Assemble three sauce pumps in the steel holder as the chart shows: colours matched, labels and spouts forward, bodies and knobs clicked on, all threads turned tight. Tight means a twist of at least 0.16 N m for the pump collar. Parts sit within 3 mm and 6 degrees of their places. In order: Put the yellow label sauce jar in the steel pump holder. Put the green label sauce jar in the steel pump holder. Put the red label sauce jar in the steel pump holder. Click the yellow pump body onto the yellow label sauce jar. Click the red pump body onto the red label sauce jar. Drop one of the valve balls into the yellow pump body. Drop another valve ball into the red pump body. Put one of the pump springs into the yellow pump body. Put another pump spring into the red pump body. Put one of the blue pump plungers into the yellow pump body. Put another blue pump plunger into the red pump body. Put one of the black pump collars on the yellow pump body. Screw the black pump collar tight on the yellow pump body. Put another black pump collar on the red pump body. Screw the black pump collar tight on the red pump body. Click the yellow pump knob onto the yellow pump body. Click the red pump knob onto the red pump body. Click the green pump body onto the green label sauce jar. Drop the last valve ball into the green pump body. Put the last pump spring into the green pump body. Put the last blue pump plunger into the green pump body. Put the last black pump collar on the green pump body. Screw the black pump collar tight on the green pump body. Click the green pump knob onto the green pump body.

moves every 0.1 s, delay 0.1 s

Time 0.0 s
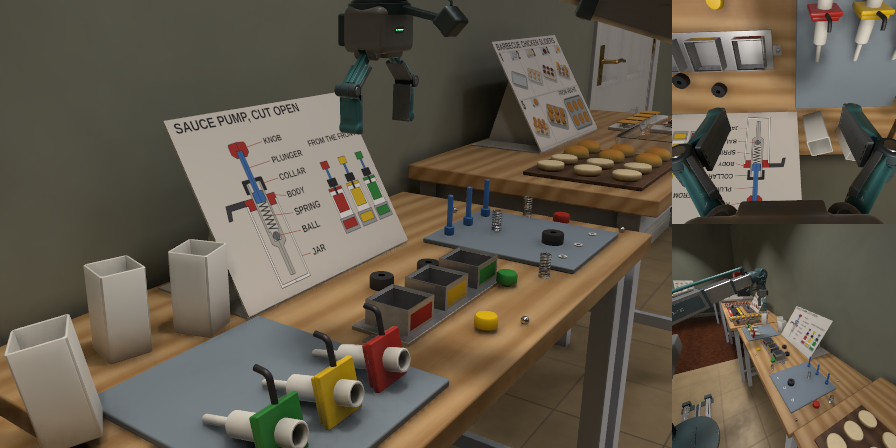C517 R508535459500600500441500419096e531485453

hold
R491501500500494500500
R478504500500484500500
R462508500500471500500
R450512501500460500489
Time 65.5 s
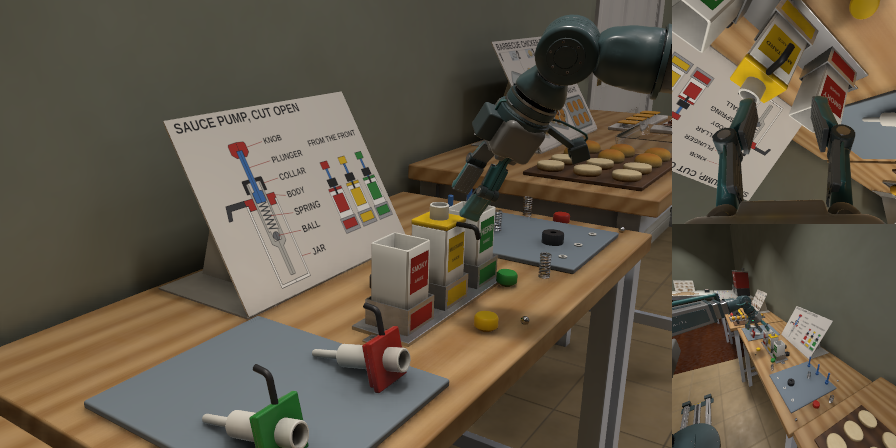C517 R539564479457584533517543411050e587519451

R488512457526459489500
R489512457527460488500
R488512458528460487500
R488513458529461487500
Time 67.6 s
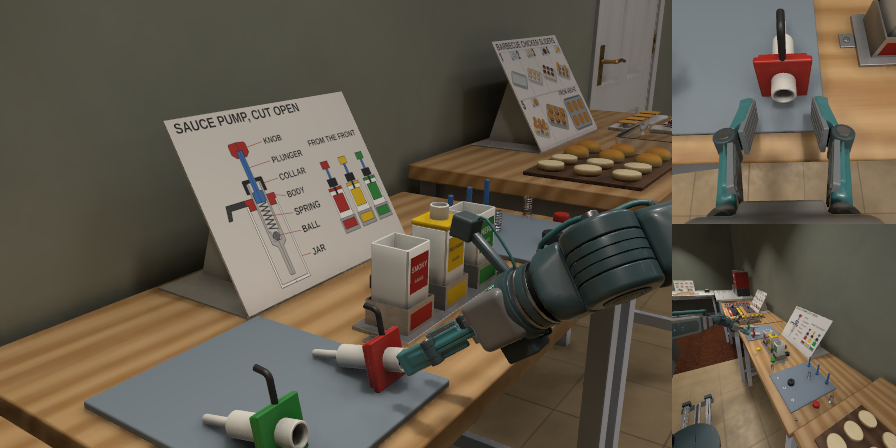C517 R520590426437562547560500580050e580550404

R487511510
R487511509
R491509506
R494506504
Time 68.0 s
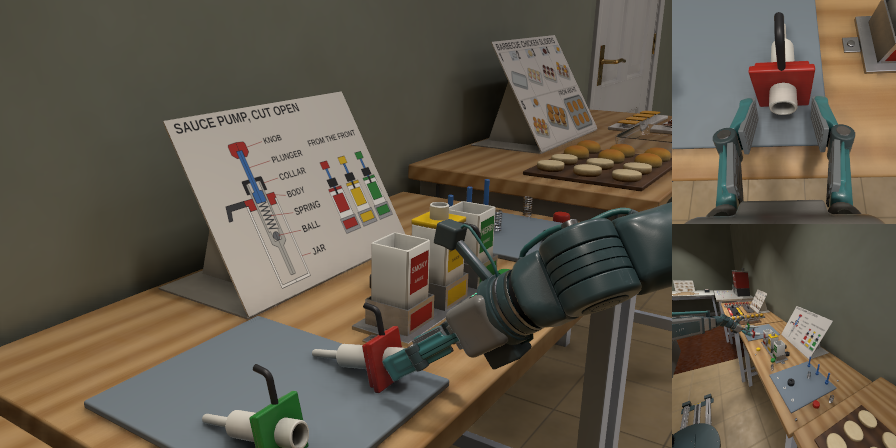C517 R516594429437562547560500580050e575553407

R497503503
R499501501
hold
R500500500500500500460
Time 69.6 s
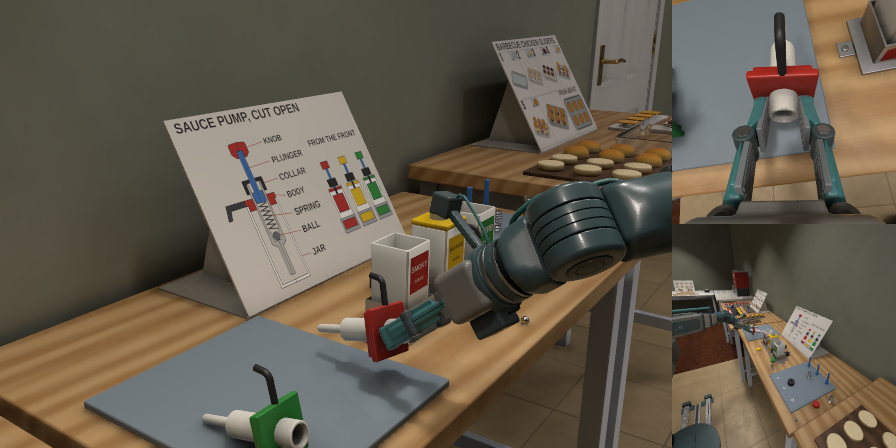C517 R515582431440566545573522565026e574541409

R501452512468533516500
R501455514469534516500
R500458516470534515500
R501460519470535515500
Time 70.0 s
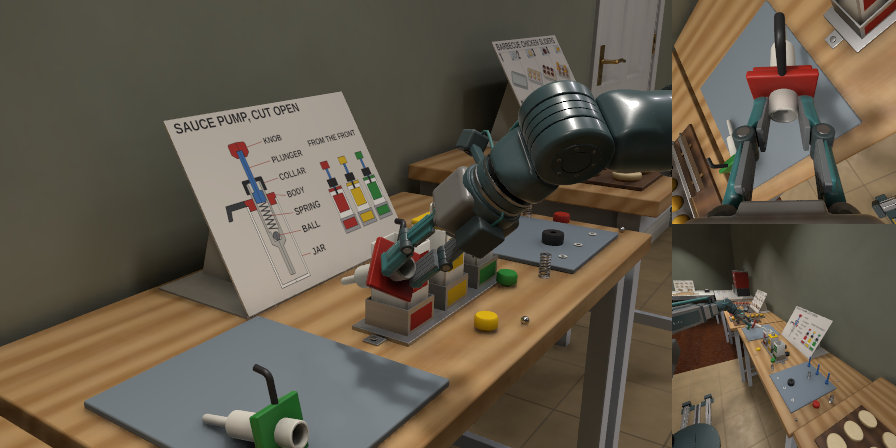C517 R515565436445572541583554516026e572525415

R501462520470536514500
R502463522471537513500
R501465523472537513500
R502466526473538513500
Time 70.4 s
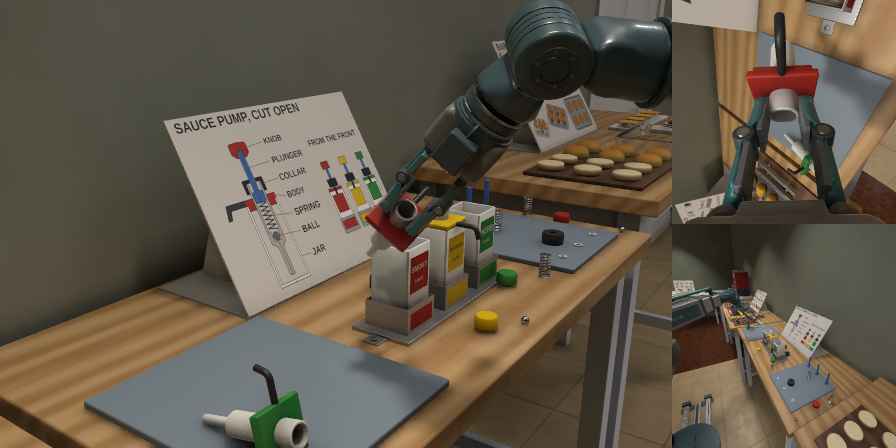C517 R516552444450578537567562458026e569511423

R502468528473539512500
R502469530474539511500
R501470532475540511500
R502473534476541510500
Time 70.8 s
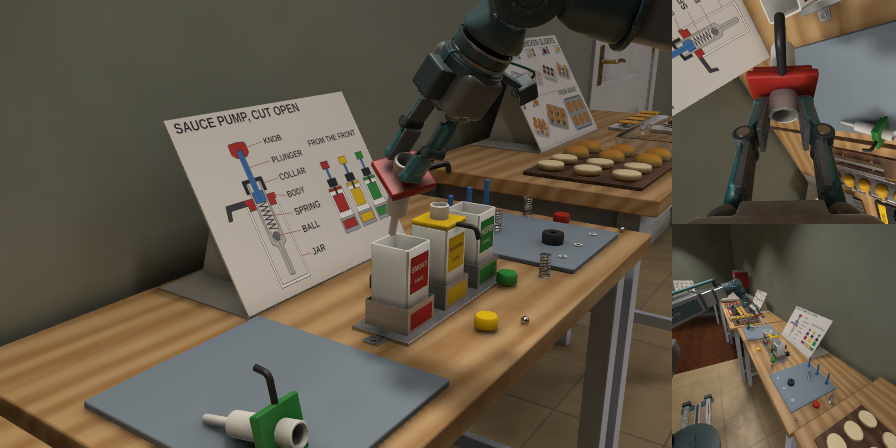C517 R516540454456584533527547416026e565499434

R502476537476541510500
R502481542476542509500
R503490545477542509500
R503508540479542508500
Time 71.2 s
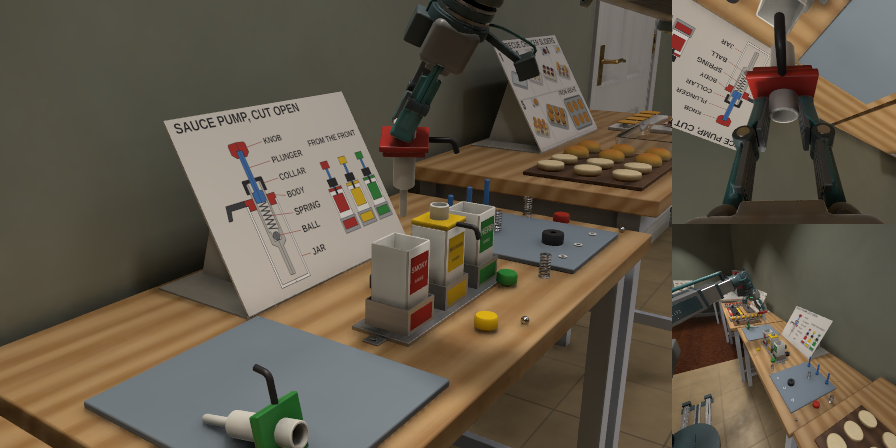C517 R517533468462588528475519405026e562490448

R503527531482539507500
R501541518487528504500
R501548509493515502500
R500551502
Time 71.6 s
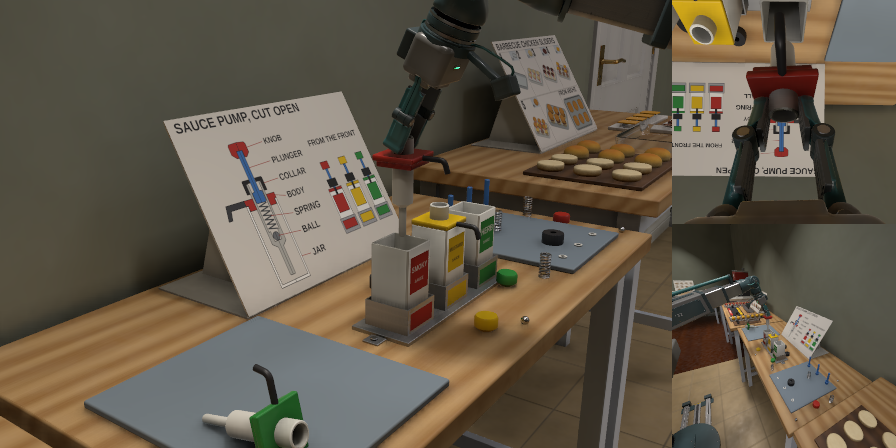C517 R517545477467591525441501419026e560499457

R501551500
R500543499
R500532499
R500517499
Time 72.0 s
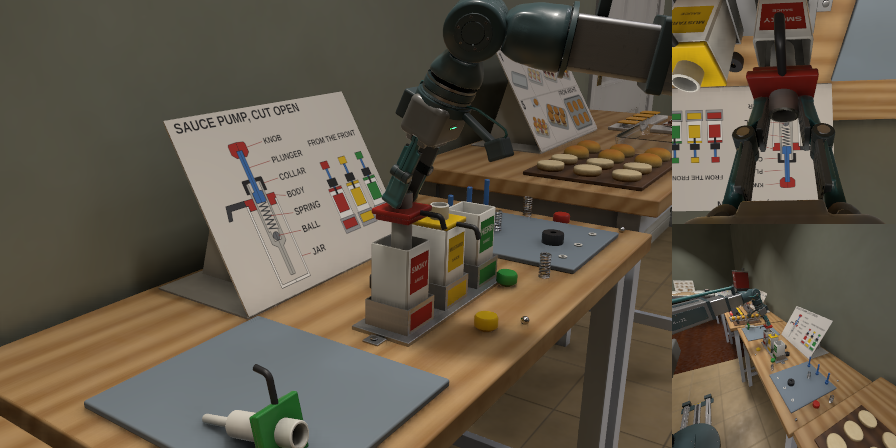C517 R517562477467591525440500420026e560513456

R501507500
hold
R500500500
hold
hold
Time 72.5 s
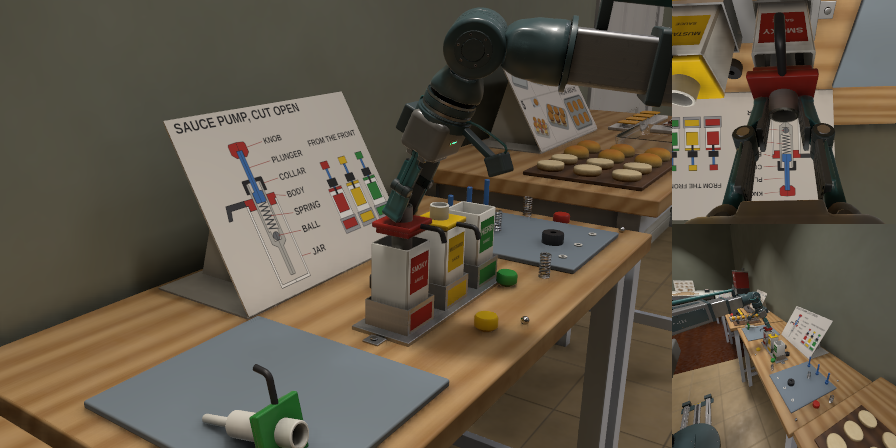C517 R517563477467591525440500420026e560514456

hold
R500505500500501501500
R500510500
R500514500
R500515500499500500500
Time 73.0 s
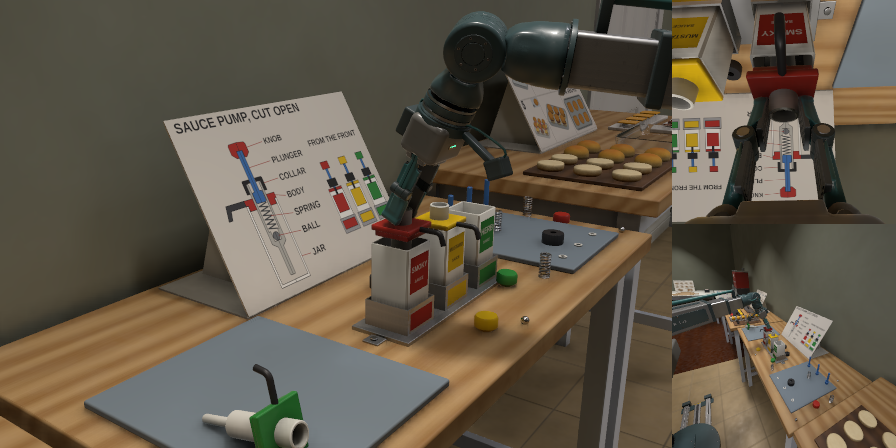C517 R517566477466591525440500420026e561517456

R500514499
R500513500
R500511499
R500512500
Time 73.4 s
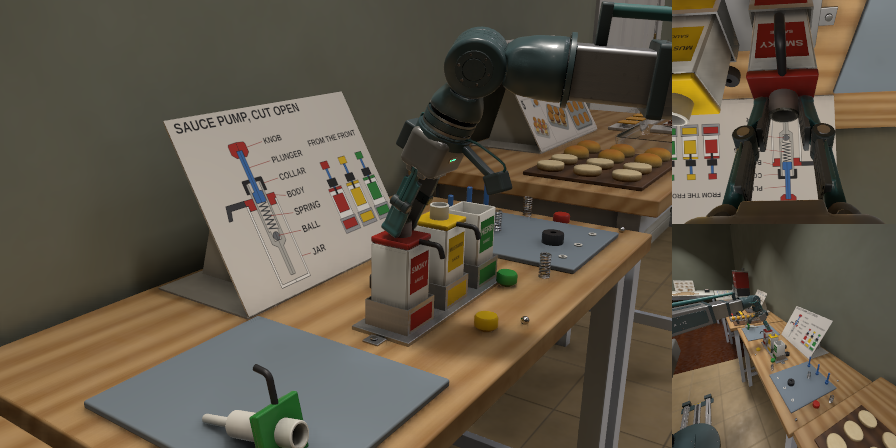C517 R517569477466591525440499420026e561519456

R500511500
R500509500
R499504500
R499498500
